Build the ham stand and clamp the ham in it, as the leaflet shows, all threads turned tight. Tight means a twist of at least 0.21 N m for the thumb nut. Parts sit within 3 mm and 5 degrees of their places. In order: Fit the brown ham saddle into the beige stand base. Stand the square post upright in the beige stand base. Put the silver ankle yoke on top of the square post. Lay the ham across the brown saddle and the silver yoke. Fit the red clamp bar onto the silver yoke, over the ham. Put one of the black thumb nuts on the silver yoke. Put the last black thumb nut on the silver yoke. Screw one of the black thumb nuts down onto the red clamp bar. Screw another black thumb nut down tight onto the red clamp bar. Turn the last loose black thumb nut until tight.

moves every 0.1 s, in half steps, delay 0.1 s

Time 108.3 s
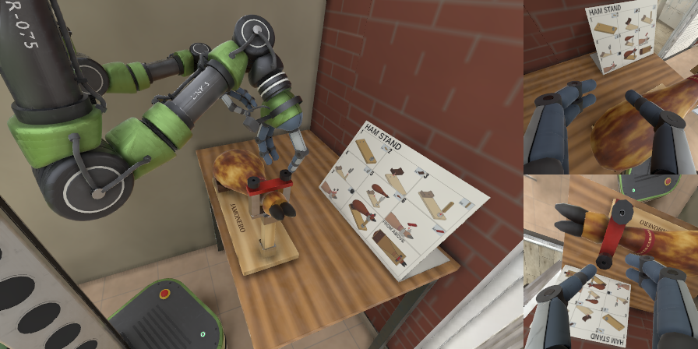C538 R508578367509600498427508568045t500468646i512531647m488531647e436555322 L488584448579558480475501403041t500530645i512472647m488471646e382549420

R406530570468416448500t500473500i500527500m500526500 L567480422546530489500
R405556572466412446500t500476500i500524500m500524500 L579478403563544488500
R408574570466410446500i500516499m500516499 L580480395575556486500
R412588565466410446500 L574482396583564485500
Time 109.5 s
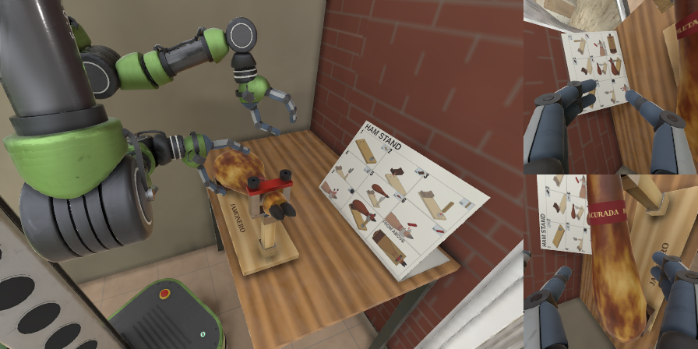C538 R478605392577563511448571453115t500434646i512565646m488566647e452551303 L514576405568569475432572515041t500530645i512472647m488471646e403543406

L515490383578580519500
L507492371576576529500
L498496362575572538500
L490502361567562547500
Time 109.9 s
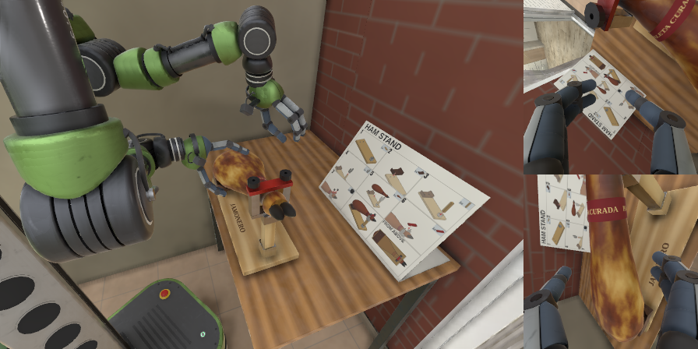C538 R478606392577563512449571452115t500434646i512565646m488566647e452551302 L516576386550585482445547569041t500530645i512472647m488471646e412538395

L483506370558550552500
L480510397543534546500
L481510428529520535500
L486508461517510521500
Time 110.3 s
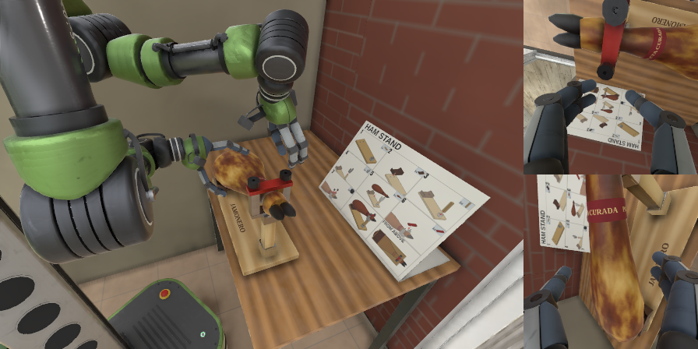C538 R478606392577563512449571452115t500434646i512565646m488566647e452551302 L513577367524597500459510591041t500530645i512472647m488471646e423525379

hold
hold
hold
L498502500
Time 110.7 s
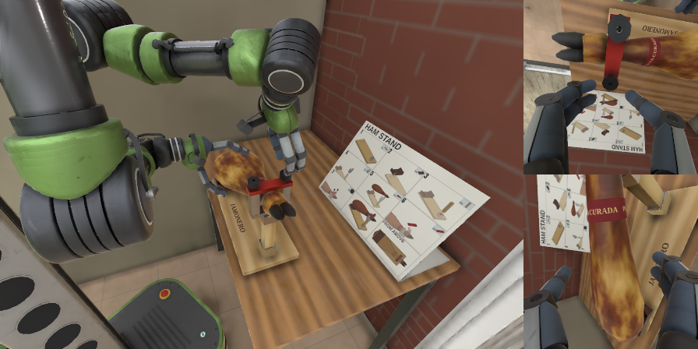C538 R478606392577563512449571452115t500434646i512565646m488566647e452551302 L511577364517598505462502592041t500530645i512472647m488471646e427519374

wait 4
L496500501
hold
hold
hold
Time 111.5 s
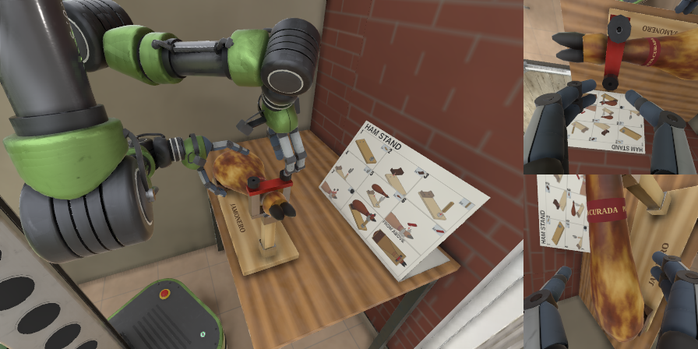C538 R478606392577563512449571452115t500434646i512565646m488566647e452551302 L511577364517598505462502592041t500530645i512472647m488471646e427519374

R508510501 L498502502
R519520505
R535536508500500498500
R549546510t500504500i500495500m500496500
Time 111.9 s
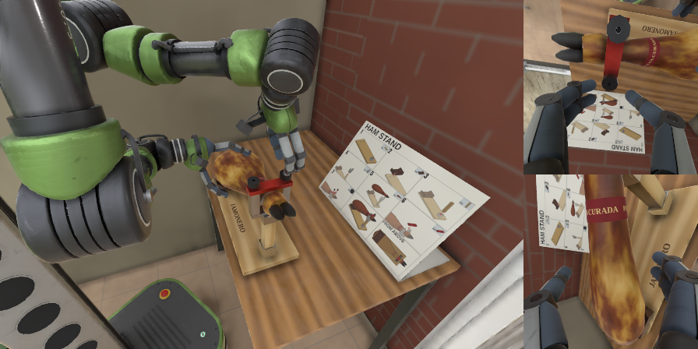C538 R480607393577563512449571452115t500434646i512565646m488566647e452551302 L511578364517598505462502592041t500530645i512472647m488471646e427519374

R553550511t500512500i500488500m500488500
R551546510500498498500i500488500m500488500
R539536506t500511500i500488500m500489500
R528526504t500511500i500488500m500488500
